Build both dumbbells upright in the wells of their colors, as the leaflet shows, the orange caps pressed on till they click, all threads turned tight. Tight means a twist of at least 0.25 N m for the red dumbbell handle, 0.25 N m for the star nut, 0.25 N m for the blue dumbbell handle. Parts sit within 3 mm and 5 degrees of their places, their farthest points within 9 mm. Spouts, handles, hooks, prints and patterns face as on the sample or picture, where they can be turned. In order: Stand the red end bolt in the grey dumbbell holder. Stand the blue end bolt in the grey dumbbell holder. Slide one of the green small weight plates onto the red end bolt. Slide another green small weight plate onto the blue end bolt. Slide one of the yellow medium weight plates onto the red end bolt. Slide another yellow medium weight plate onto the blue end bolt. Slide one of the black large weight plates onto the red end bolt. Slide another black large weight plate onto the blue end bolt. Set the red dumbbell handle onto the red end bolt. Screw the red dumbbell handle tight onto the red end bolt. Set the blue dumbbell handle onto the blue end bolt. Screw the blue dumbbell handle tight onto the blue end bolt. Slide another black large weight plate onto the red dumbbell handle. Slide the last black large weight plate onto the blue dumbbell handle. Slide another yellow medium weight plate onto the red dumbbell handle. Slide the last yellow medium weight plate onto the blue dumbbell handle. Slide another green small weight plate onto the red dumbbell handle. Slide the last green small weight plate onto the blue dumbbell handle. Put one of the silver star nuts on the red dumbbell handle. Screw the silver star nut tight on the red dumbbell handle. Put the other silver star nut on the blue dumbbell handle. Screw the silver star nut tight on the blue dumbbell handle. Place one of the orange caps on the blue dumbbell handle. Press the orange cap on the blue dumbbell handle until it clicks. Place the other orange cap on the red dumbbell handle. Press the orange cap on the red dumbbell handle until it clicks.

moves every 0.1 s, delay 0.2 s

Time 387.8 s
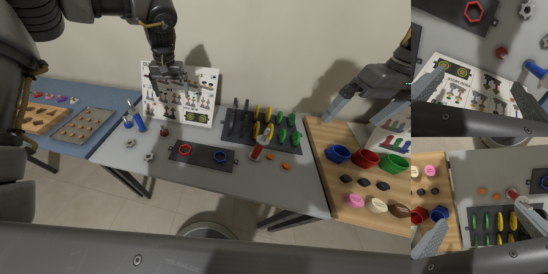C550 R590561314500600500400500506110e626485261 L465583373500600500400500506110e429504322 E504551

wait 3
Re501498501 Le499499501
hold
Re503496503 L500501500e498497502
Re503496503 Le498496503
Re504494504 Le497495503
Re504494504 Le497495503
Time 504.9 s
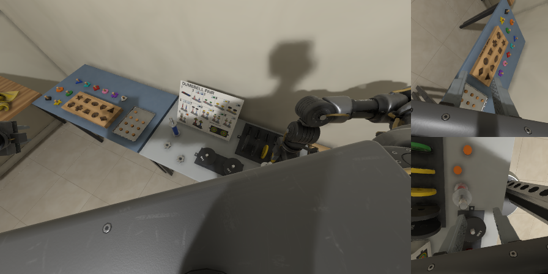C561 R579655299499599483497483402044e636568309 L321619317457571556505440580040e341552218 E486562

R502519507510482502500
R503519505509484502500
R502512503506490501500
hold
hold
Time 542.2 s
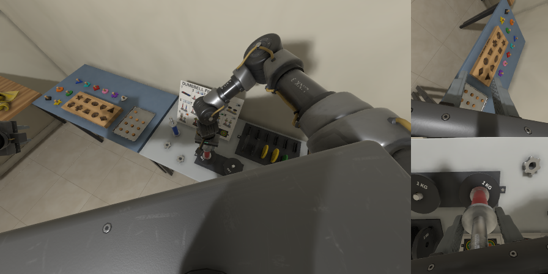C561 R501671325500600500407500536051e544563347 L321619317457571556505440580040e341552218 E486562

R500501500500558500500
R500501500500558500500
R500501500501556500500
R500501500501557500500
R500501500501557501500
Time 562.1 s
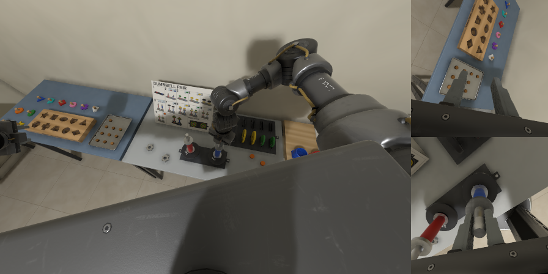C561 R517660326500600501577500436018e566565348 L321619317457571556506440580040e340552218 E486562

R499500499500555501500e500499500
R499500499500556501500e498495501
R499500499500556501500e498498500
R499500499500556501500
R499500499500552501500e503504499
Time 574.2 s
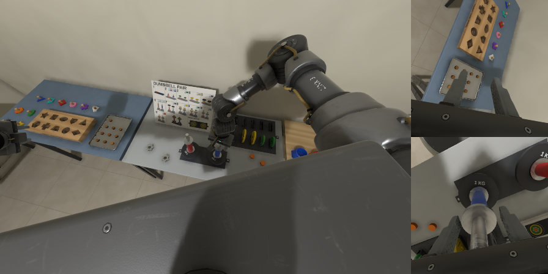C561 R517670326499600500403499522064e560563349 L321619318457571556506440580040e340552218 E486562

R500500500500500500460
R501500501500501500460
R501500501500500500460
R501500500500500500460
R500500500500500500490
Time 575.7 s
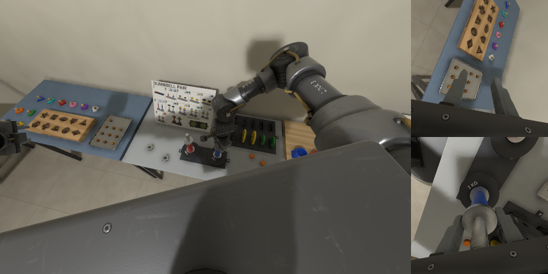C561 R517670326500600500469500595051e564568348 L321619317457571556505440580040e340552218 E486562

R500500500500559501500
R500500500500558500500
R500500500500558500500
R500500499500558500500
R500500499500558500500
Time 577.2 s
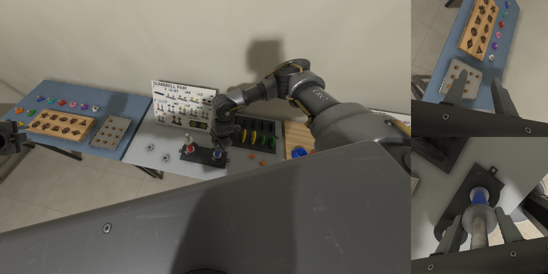C561 R517670326500600500542500409051e569576345 L321619317457571556506440580040e340552218 E486562

R499500499500559500500e499500500
R499500500500558500500e498498501
R499500500500554500500
R499500500500536500500e500501500
hold
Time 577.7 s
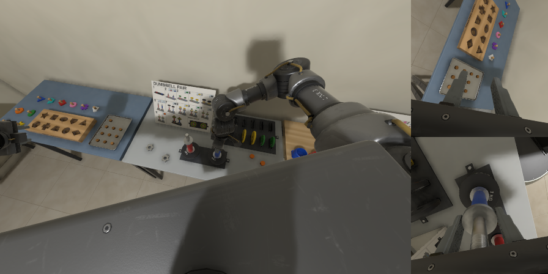C561 R517671326500600500447500415051e568577345 L321619317457571556506440580040e340552218 E486562

hold
hold
R499500500500500500513
hold
hold
hold
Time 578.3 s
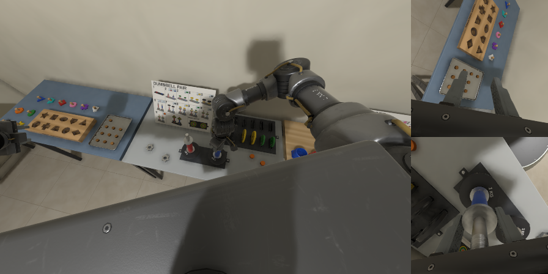C561 R517670326500600500436500424062e568576345 L321619318457571556506440580040e340552218 E486562

R501500500500487500500
R501500500500466500500
R501500500500449500500
R500500500500443500500e495491503
R500500499500442500500
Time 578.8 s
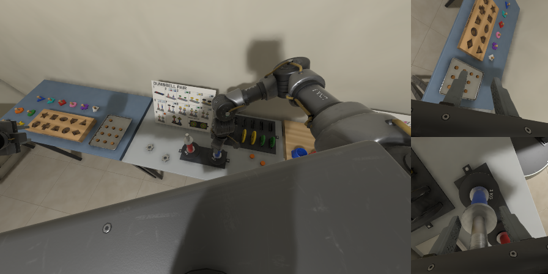C561 R517671326500600500461500408064e568576345 L321619318457571556506440580040e340552218 E486562

R500499500500442500500
R500500500500442500500
R500500500500441500500e494490503
R501500500500442500500
R500499500500442500500
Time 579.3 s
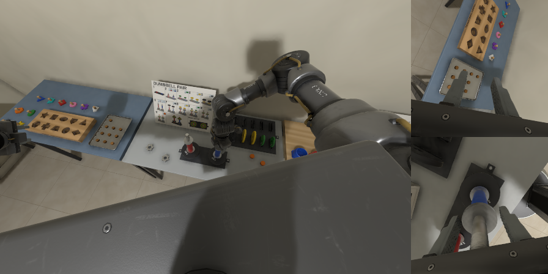C561 R517671326500600500557500418064e566572347 L321619318457571556505440580040e341552218 E486562

R500500500500442500500e493491502
R500500500500442500500
R500500500500442500500
R500500500500442500500e493491502
R501500500500441500500
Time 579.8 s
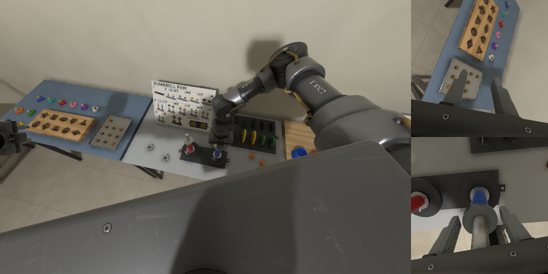C561 R517671326500600500599500513064e562567348 L321619317457571556505440580040e341552218 E486562

R500500500500442500500e498496501
R500499500500442500500
R501500500500442500500
R501500500500442500500e503502500
R500500499500442500500
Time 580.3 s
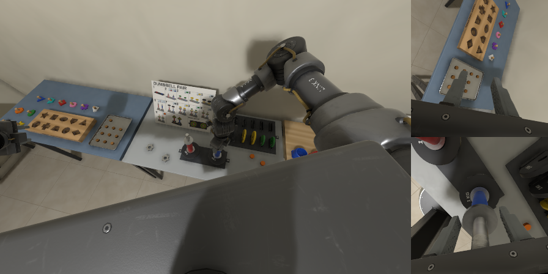C561 R517671326500600500550500587064e560564348 L321619318457571556505440580040e340552218 E486562

R500500499500443500500
R500499500500442500500e503501500
R500500500500442500500
R500500500500441500500
R500500501500441500500
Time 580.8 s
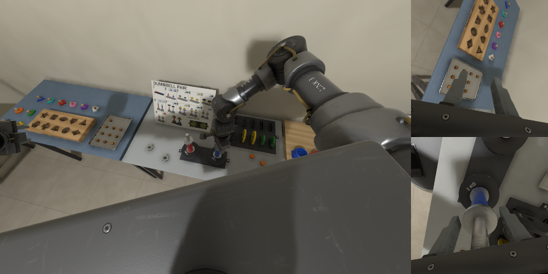C561 R517671326500600500446500584064e561565348 L321619318457571556505440580040e341552218 E486562

R500500500500442500500
R500500500500454500500
R500500500500475500500
hold
R501500500
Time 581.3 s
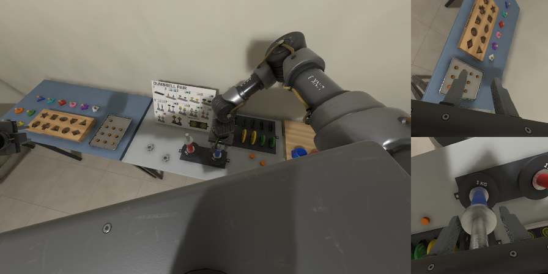C561 R517671326499600500402499519064e559562349 L321619317457571556505440580040e341552218 E486562

R501500500500500500460
R500500500500500500460
R500500500500500500460
R500500499500500500460
R500500499500500500490
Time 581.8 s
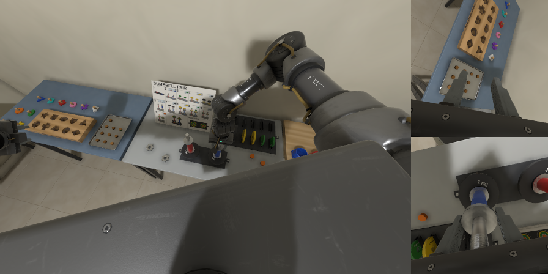C561 R517671326500600500401500517051e559562349 L321619318457571556506440580040e340552218 E486562

R500500499500500500490
R500500500500512500490
R500500500500534500500
R500500500500551500500
R500500499500557500500
R500500499500558500500
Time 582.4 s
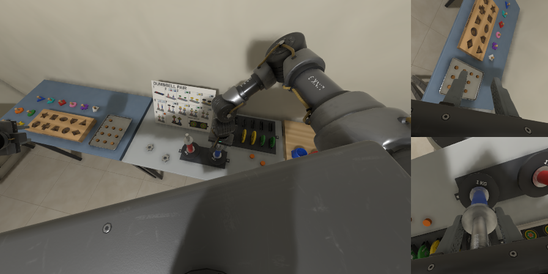C561 R517671326500600500410500544051e560564349 L321619317457571556505440580040e340552218 E486562

R500500499500559500500e506507499
R499500500499559500500
R499500500500558500500
R499500499500559501500
R500500500500558501500
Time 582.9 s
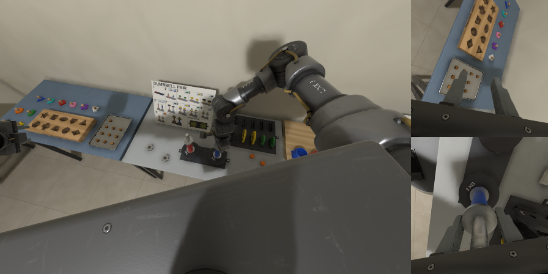C561 R517671326500600500489500599051e563568348 L321619317457571556505440580040e340552218 E486562

R499500500500559501500e507508498
R499500500500558501500
R499500500500559501500
R499500500500558501500
R499500500500558501500
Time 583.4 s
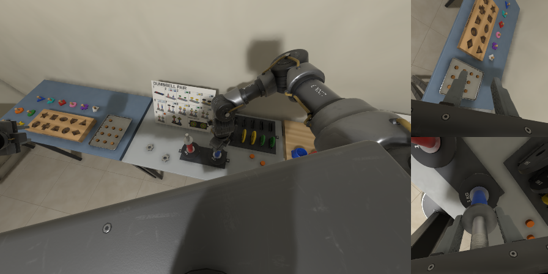C561 R517671326501600500572500570051e565572347 L321619317457571556506440580040e340552218 E486562

R499500500500557501500e504507497
R499500500501558501500
R499500500501558501500
R500500500501558501500e504503499
R500500500500558501500e499496501
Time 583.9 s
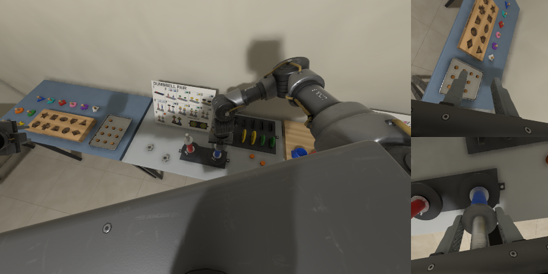C561 R517671326500600500595500468051e569577345 L321619317457571556505440580040e340552218 E486562

R500500500500558500500
R499500500501559500500
R500500500501558500500e500500500
R500500500501558501500e499496501
R500500500501559500500
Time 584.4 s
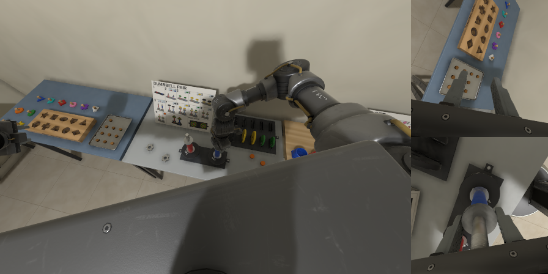C561 R517671326500600500532500405051e569578345 L321619317457571556505440580040e341552218 E486562

R500500500500559500500
R500500500500546500500
R500500500501525500500
hold
hold
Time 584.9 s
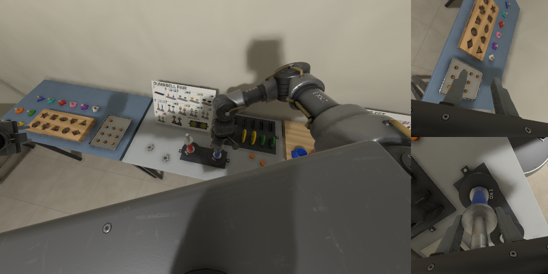C561 R517671326500600499441500419051e570579344 L321619317457571556505440580040e341552218 E486562

hold
R500500500501500500513
hold
hold
hold
hold
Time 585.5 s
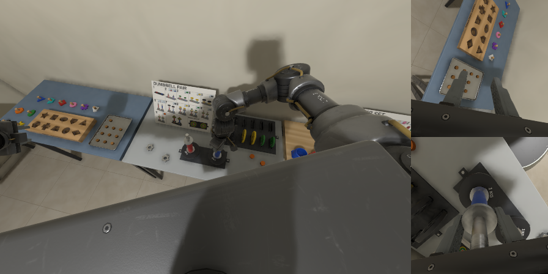C561 R517671326500600500436500423057e570580344 L321619317457571556506440580040e340552218 E486562

hold
R500500500500488500500e498496502
R500500500500466500500
R500500500500449500500
R501500500500443500500e496491503
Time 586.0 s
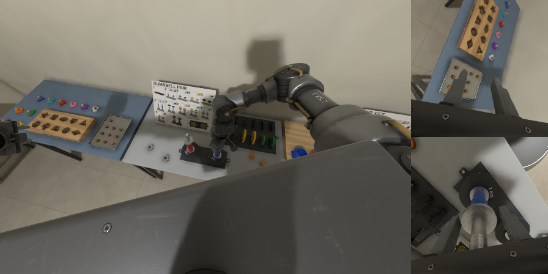C561 R517671326500600500440500420064e570579344 L321619317457571556505440580040e340552218 E486562

R500500500500442500500
R500499500500442500500
R500500499500442500500
R501500500500441500500e494490503
R501500500500442500500
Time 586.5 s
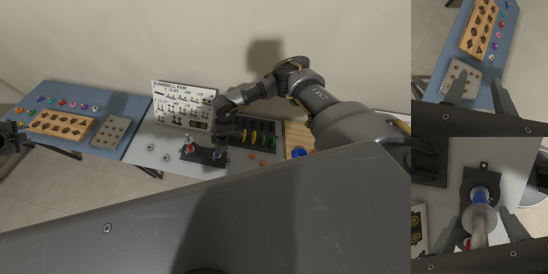C561 R517671326500600500529500404064e568575346 L321619318457571556505440580040e340552218 E486562

R500499501500442500500
R500500500500442500500
R500500500500442500500e492489503
R500500499500441500500
R500499500500442500500
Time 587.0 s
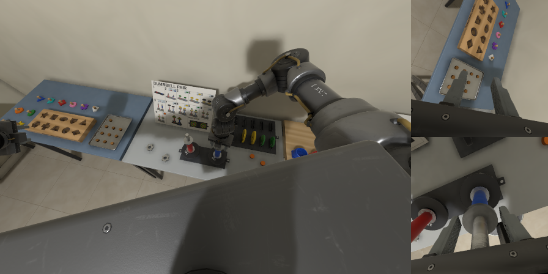C561 R517671326500600500599500483064e565570347 L321619318457571556505440580040e340552218 E486562

R501500500500442500500
R500500500500443500500e493490502
R501500500500441500500
R500500500500442500500e499497501
R500500500500442500500
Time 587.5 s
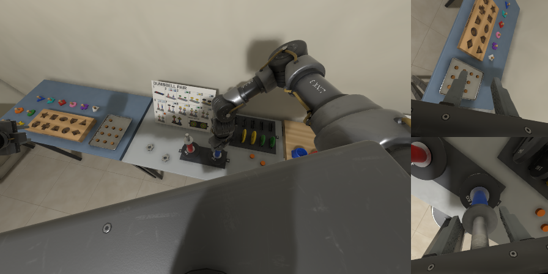C561 R517671326500600500567500574064e561565348 L321619317457571556505440580040e340552218 E486562

R500500500500442500500
R500499500500441500500e502501500
R500500500500442500500
R501500500500443500500
R500500500500442500500e501501500
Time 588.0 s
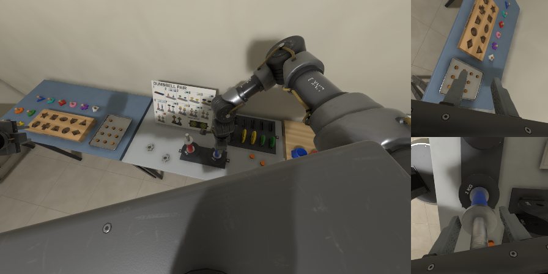C561 R517671326500600500472500596064e561565348 L321619318457571556505440580040e341552218 E486562

R500500499500442500500
R500500499500441500500
R500499501500454500500
R500500500500475500500
hold
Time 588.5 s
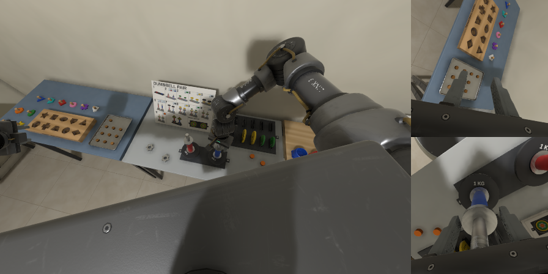C561 R517671326500600500404500529064e560564349 L321619317457571556505440580040e340552218 E486562

hold
R501500500500500500460
R501500500500500500460
R501500500500500500460
R500500500500500500460
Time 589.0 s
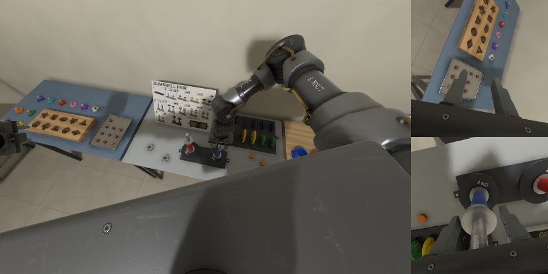C561 R517671326500600500401500516064e559563349 L321619318457571556505440580040e340552218 E486562

R500500500500500500490
R500500500500500500490
R500500500500512500490
R500500500500533500500
R500500500500550500500
R500500500500556500500
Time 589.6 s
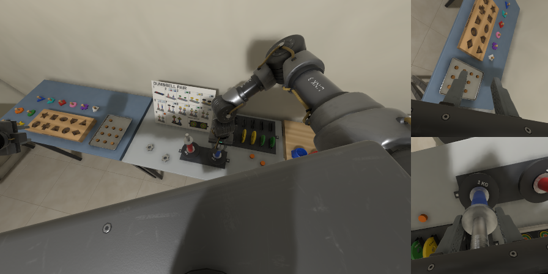C561 R517671326500600500404500527051e560565348 L321619318457571556505440580040e340552218 E486562

R500500500500556501500
R500500500500557501500
R500500500500557501500
R500500500500557501500e506507498
R500500500500557501500
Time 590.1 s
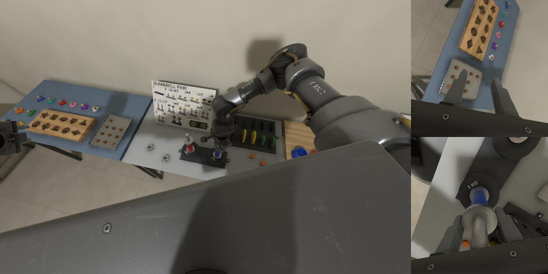C561 R517671326500600500467500594051e564570347 L321619317457571556505440580040e340552218 E486562

R500500500500558501500
R499500500500557501500
R500500500500557500500
R500500500500557500500
R500500499500557501500e505507497
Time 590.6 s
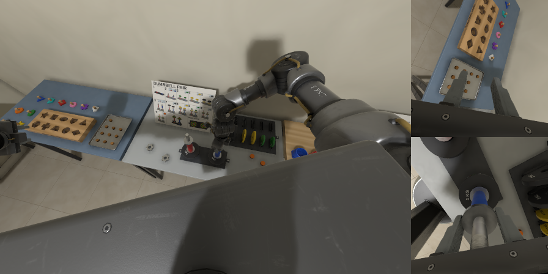C561 R517671326500600500561500580051e567574346 L321619317457571556506440580040e340552218 E486562

R500500499500557500500
R499500499500557500500
R500500499500557501500
R500500500500557501500e500500500
R499500500500556500500e498496502
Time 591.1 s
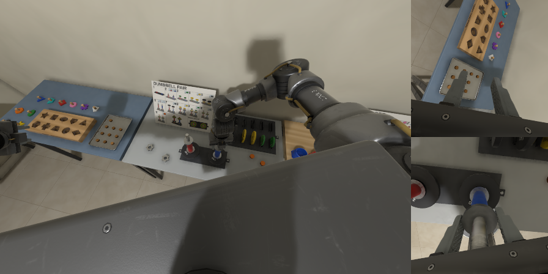C561 R517672326500600500600500503051e569578345 L321619317457571556505440580040e340552218 E486562

R499500500500557500500
R499500499500557500500e503505498
R500500500500557501500e499498500
R500501500500557501500
R499500500500557500500e501503499
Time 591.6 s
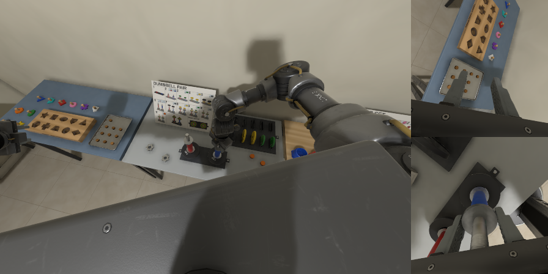C561 R517672326500600500558500419051e569578345 L321619318457571556505440580040e340552218 E486562

R499500500500545500500
R499500500500525500500
hold
hold
hold
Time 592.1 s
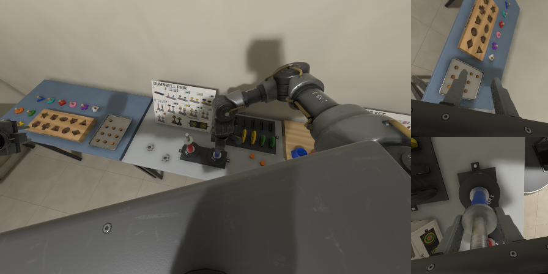C561 R517672326500600500485500401051e569579344 L321619317457571556506440580040e340552218 E486562

R500500499500504500513
hold
hold
hold
R500500500
hold
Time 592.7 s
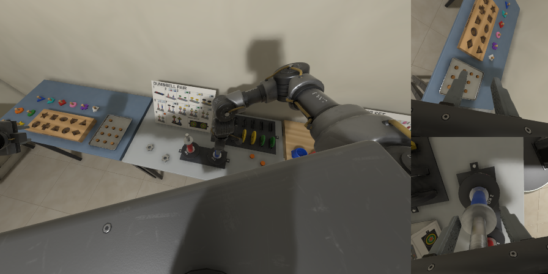C561 R517672326500600500482500402064e570579344 L321619318457571556505440580040e340552218 E486562

hold
hold
R500487500e496481507
R500472500e493465511
R500456500e490450513
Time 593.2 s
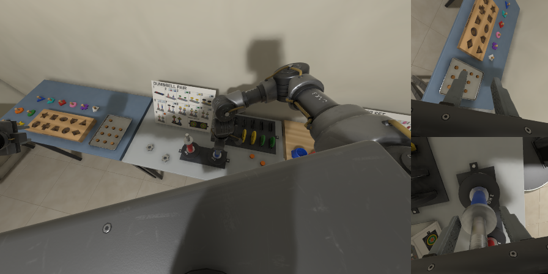C561 R517670326500600500481500402064e569577345 L321619317457571556506440580040e340552218 E486562

R500450500500499500500e495448511
R501453502500492500500e496452507
R503460505500485500474e499454504
R506472512500480500500e507463502
R509480519500479500500
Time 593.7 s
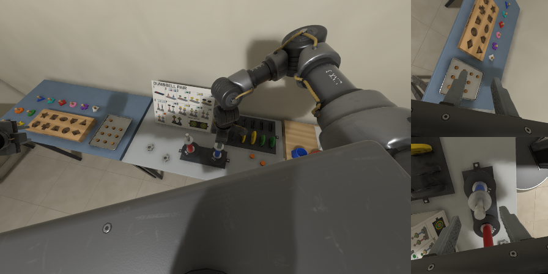C561 R517649327500600500491500400064e567553350 L321619318457571556505440580040e341552218 E486562

R511492524499479499500
R512502527500480499500
R512511527500480500500
R511515526500480500500
R509518524500480500500
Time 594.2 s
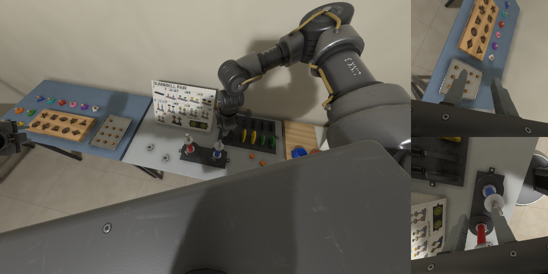C561 R522645338500600500527500404038e574547349 L321619317457571556505440580040e340552218 E486562

R508520523500479500500
R508522522501479500500
R508523521501479500500e502510499
R508523520500480500500e498508500
R508524520500480500500
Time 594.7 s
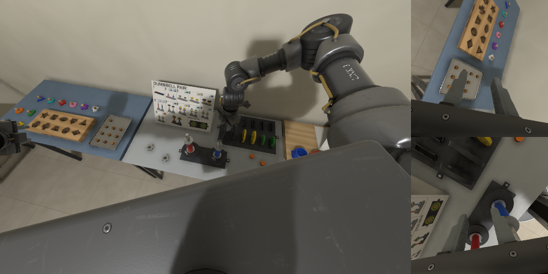C561 R526656350500600500559500419038e577553348 L321619317457571556505440580040e340552218 E486562

R507525519500480500500
R505524519501479501500
R506526518501479500500e498519498
R506526517501479500500e499522497
R506526516500479500500e494520498
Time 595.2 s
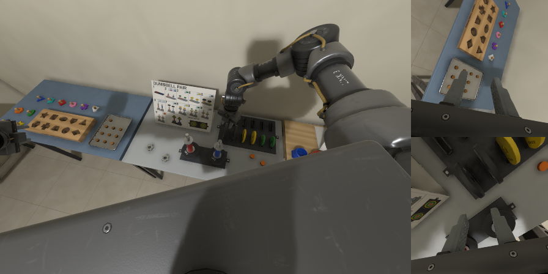C561 R529667359500600500581500442038e575557348 L321619318457571556505440580040e340552218 E486562

R505526516500480500500e494519497
R506526516500481500500e496521496
R505523514501483500500
R503515509501489500500
hold
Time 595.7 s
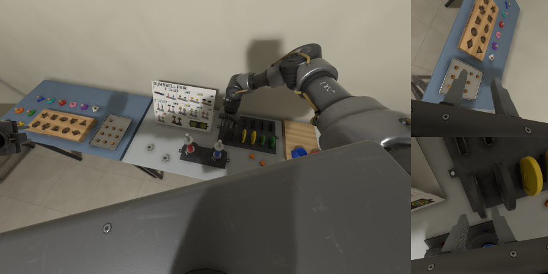C561 R532680367500600500596500473038e573568347 L321619317457571556505440580040e340552218 E486562

hold
hold
R500506499
R500513499500500501500
R500520499
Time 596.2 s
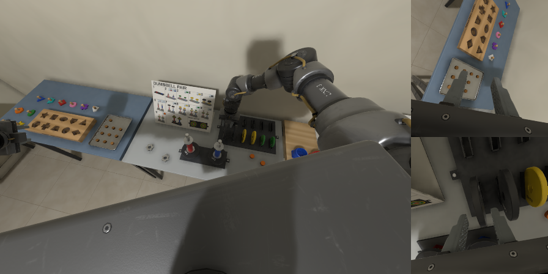C561 R532683368500600500598500479038e571571347 L321619318457571556505440580040e340552218 E486562

R500521500
R499519500e496519494
R500513500e498516495
R501507499
hold
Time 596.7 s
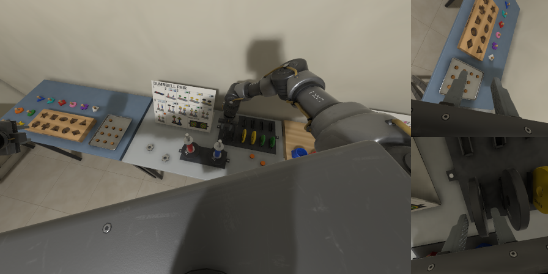C561 R532693368499600500598501479038e569579344 L321619317457571556505440580040e340552218 E486562

R500500500
R500500501500500500462
hold
R500500500
hold
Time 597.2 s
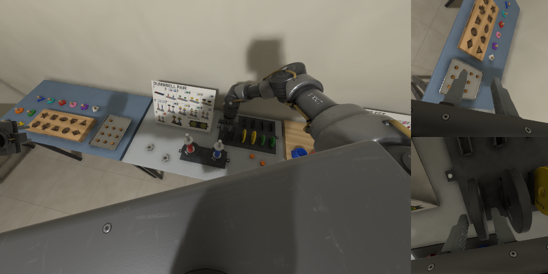C561 R532693368499600500598501479037e569580344 L321619317457571556505440580040e340552218 E486562

hold
hold
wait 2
R500486500
R500472500
R499456501501499503500
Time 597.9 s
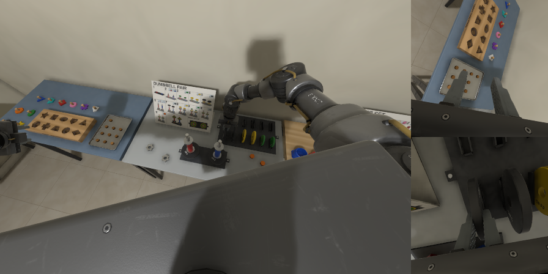C561 R532693368500600500598500479013e569580344 L321619317457571556505440580040e340552218 E486562

R498447499501498506500
R494450497502496511500
R491458496503494516500
R489466494503494519500
R488467493503494519500
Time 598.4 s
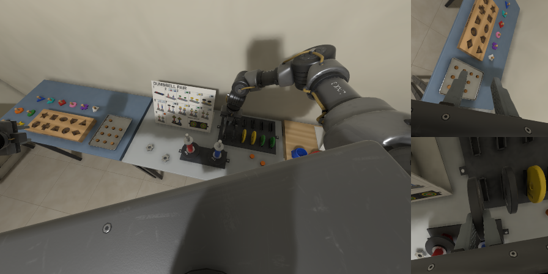C561 R530672367486599502598514485013e585566345 L321619317457571556505440580040e341552218 E486562

R485466492502494519500
R483466490502493520500e532493488
R481467488502493520500e529497487
R481468487501494520500e526499487
R480469487500494520500e523502487
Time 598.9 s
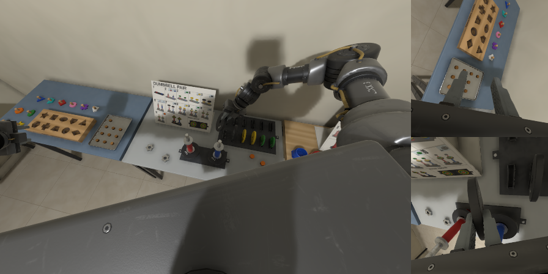C561 R523657363454589502589546496013e603562339 L321619317457571556506440580040e340552218 E486562

R480470487500494521500e520503488
R478472485500493521500
R477474484499494520500
R475475483499494520500
R474478483499494520500
